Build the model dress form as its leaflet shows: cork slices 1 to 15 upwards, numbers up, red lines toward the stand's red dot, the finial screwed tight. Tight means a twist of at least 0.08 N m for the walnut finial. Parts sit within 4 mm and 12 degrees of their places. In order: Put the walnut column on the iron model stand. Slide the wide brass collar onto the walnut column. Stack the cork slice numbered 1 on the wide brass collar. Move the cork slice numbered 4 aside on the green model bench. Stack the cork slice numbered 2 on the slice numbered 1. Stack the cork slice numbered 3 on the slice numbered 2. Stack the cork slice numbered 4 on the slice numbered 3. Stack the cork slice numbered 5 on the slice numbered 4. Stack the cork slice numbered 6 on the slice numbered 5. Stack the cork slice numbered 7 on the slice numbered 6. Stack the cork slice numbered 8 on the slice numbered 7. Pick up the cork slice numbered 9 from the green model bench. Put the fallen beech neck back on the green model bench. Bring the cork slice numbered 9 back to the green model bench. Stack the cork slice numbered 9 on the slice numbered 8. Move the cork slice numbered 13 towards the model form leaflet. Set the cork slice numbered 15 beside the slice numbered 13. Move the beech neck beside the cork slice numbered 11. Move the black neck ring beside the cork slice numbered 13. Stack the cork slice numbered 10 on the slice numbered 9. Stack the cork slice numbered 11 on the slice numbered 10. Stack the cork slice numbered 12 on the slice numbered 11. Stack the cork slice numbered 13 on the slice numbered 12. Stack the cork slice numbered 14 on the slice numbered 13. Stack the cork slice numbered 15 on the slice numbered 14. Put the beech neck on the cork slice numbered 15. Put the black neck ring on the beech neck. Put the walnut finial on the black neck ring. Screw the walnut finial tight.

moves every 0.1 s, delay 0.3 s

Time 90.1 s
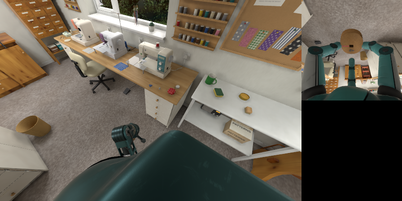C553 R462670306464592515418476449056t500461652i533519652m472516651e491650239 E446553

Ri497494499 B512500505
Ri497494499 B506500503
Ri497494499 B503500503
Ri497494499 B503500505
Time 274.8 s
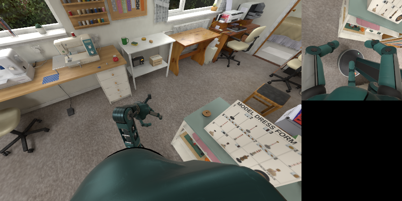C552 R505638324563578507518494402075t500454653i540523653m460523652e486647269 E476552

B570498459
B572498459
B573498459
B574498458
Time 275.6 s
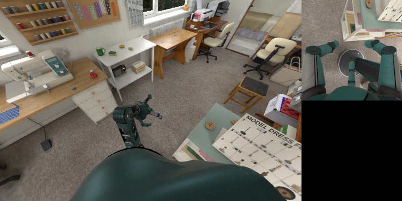C552 R505638324563578507518494402075t500454653i540523653m460523652e486647268 E476552

B577497457
B577497458
B576497458
B575497458
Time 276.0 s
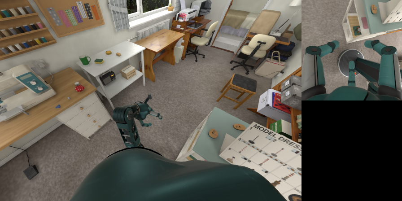C552 R505638324563578506518494402075t500454653i540523653m460523652e485646272 E476552

B575497458
B575497459
B573497460
B571497461
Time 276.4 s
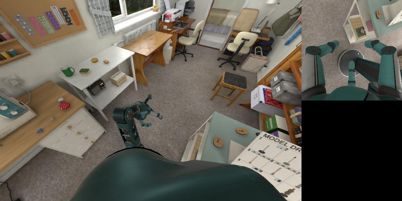C552 R505638324563578506518494402075t500454653i540523653m460523652e486647268 E476552

B569497462
B568497463
B566498465
B564498466
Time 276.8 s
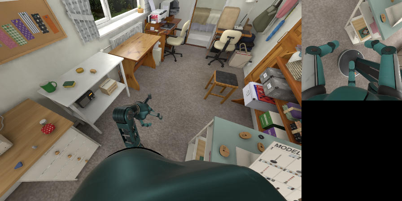C552 R505638324563578506518493402075t500454653i540523653m460523652e486646268 E476552

B561498466
B559498467
B556498470
B553498471
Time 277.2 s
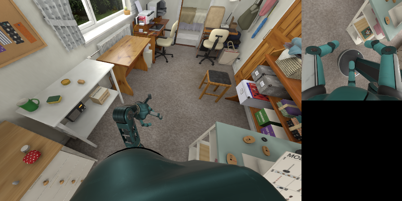C552 R505638324563578506518493402075t500454653i540523653m460523652e486646268 E476552

B549498473
B547499476
B543499478
B540499478
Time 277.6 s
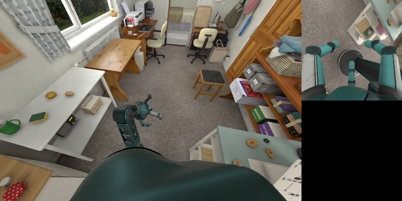C552 R505638324563578506518493402075t500454653i540523653m460523652e486646268 E476552

B536499479
B533499483
B529499485
B525499488
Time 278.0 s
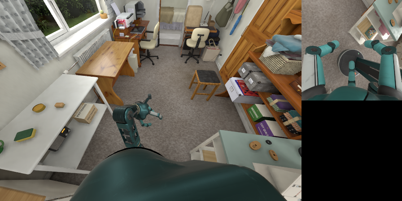C552 R505638324563578506518493402075t500454653i540523653m460523652e486646268 E476552

B520499490
B516499492
R500499499 B513499493
B509500495
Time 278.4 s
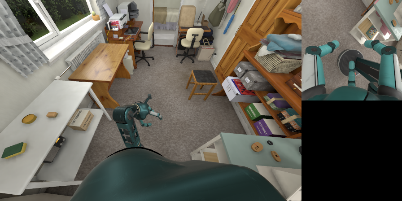C552 R505638324563578506518493402075t500454653i540523653m460523652e486646268 E476552

B505500497
hold
B503500495
B507499491
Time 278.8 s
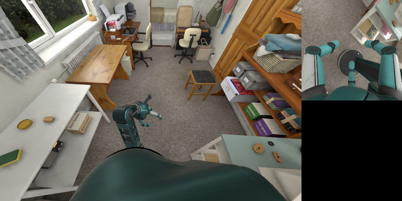C552 R505638324563578506518494402075t500454653i540523653m460523652e486646268 E476552

B511499488
B515499486
B519499484
B523499481
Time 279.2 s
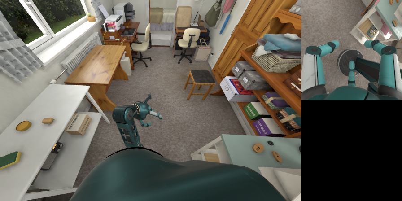C552 R505637324563578507518494402075t500454653i540523653m460523652e485647269 E476552

B527499478
B530499475
R500501501 B534499472
B537499469
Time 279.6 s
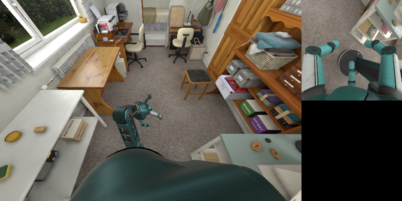C552 R505638324563578507518494402075t500454653i540523653m460523652e485646269 E476552

B541499465
B544499461
B547498457
B550498453
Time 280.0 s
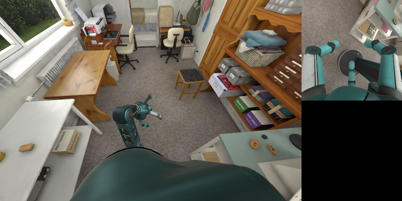C552 R505638324563578507518494402075t500454653i540523653m460523652e486647269 E476552

B553498452
R501500501 B556498449
B558497445
B561497442
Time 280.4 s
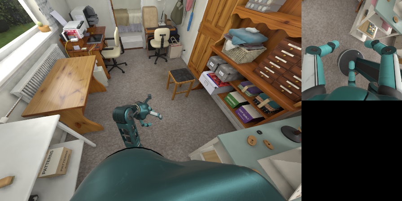C552 R505638324563578507518494402075t500454653i540523653m460523652e485647272 E476552

B563497440
B565496438
B567496435
B569496435
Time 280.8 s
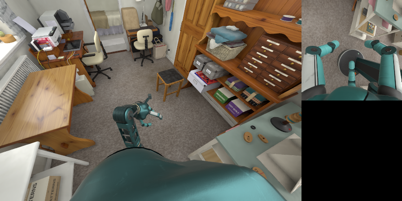C552 R505638324563578507518494402075t500454653i540523653m460523652e486647269 E476552

B571496433
B572495431
B573495430
B575495429
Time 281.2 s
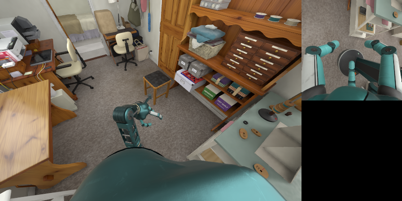C552 R505638324563578507518494402075t500454653i540523653m460523652e486647269 E476552

B575495429
B576494428
B577494427
B577494428
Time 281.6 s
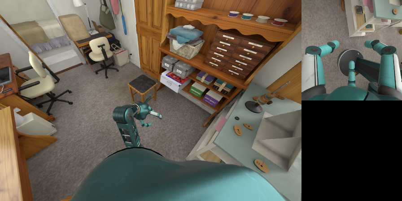C552 R505638324563578507518494402075t500454653i540523653m460523652e486646269 E476552

B577494429
B577494430
B576495431
B575495431
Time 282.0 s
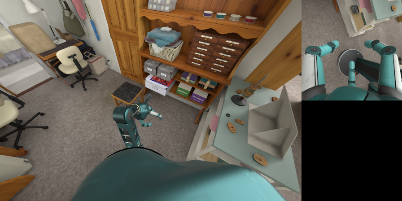C552 R505638324563578507518494402075t500454653i540523653m460523652e486646269 E476552

B575495430
B574495431
B573495433
B572495435
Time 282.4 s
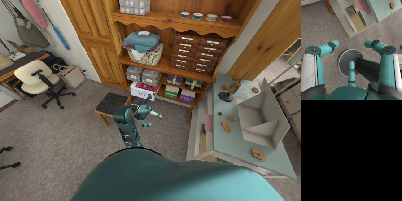C552 R505638324563578506518494402075t500454653i540523653m460523652e486646268 E476552

B570496437
B568496438
B567496438
B565496440
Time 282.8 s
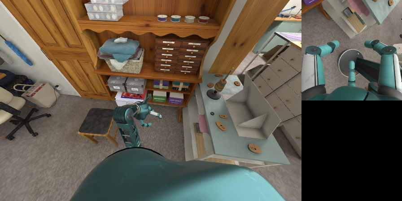C552 R505638324563578506518494402075t500454653i540523653m460523652e486646268 E476552

B562496444
B560497446
B558497449
B555497450
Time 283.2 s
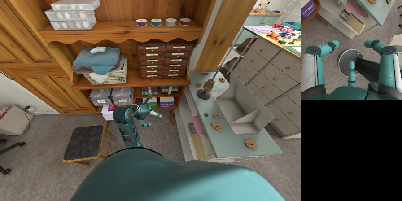C552 R505638324563578506518493402075t500454653i540523653m460523652e486646268 E476552

B552497452
B549498457
B546498460
B543498462
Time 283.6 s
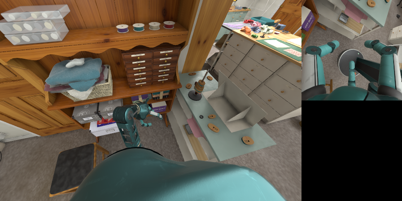C552 R505638324563578506518493402075t500454653i540523653m460523652e486646268 E476552

B540499465
B537499470
B533499471
R500500499 B529499474
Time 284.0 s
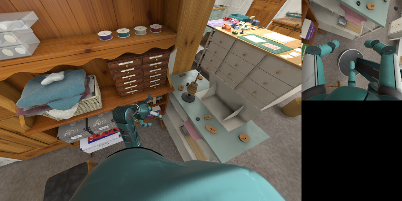C552 R505638324563578506518493402075t500454653i540523653m460523652e486646268 E476552

B525500479
B522500483
R499499499 B518500484
B514500486
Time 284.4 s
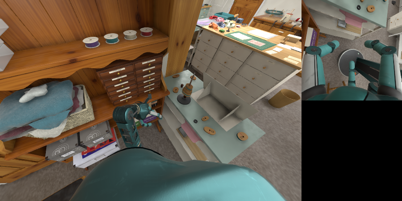C552 R505638324563578506518493402075t500454653i540523653m460523652e486646268 E476552

B510500490
R501500499 B507500493
B503500495
B501500490
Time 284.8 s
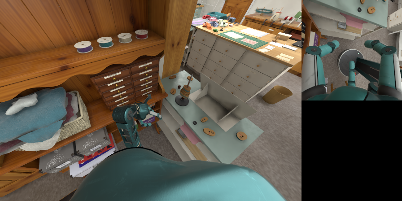C552 R505638324563578506518493402075t500454653i540523653m460523652e486646268 E476552

B500500478
B500500463
R501500501 B499500450
B500500439
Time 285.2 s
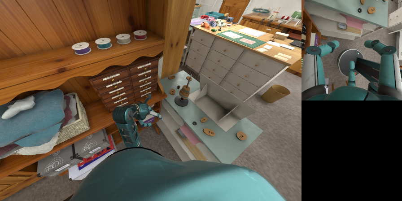C552 R505638324563578506518493402075t500454653i540523653m460523652e486646268 E476552

R501500500 B500500431
B500500427
B499500426
B500500429
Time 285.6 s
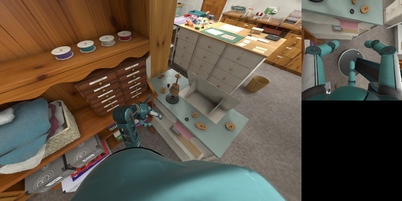C552 R505638324563578507518494402075t500454653i540523653m460523652e486647268 E476552

B500500434
B500500443
B499500454
B499500468
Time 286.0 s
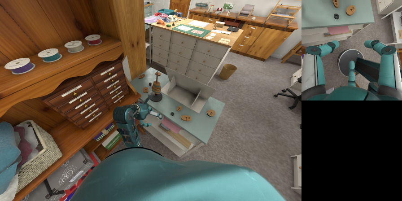C552 R505638324563578506518494402075t500454653i540523653m460523652e486647268 E476552

B500500484
R499499500
hold
R499500500
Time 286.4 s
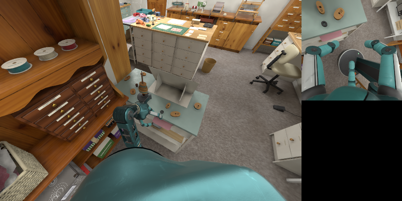C552 R505638324563578506518494402075t500454653i540523653m460523652e486647268 E476552

hold
hold
R500500500
hold
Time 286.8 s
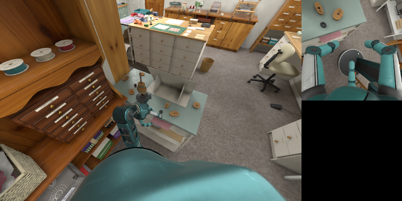C552 R505638324563578506518494402075t500454653i540523653m460523652e486646268 E476552

hold
hold
R500500500500499500500
R497503502498495497500
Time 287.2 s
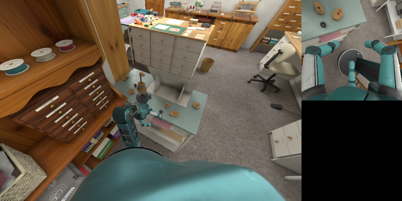C552 R505638324563578507518494402075t500454653i540523653m460523652e485646268 E476552

R494506505495489494500
R489511508492482491500
R486514510490477489500
R485517510490474488500
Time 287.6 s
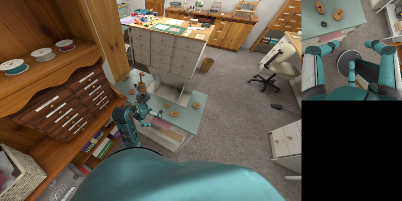C552 R504638324565576508523491403075t500454653i540523653m460523652e485647268 E476552

R486517510490474488500
R488518508490474488500
R489519507489474488500
R491519507490474488500
